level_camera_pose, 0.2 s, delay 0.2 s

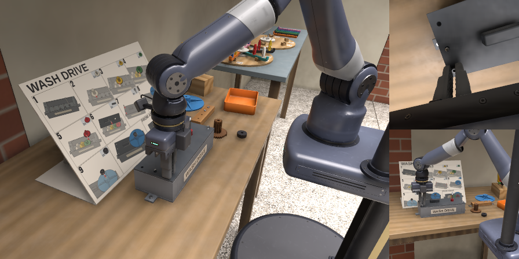R -40 410 503, 0 100 0, 40 0 92, 8. Base. Camera 493, 2 51 86, 100 -4 0
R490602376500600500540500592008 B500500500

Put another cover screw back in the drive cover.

R490602376500600500540500592022
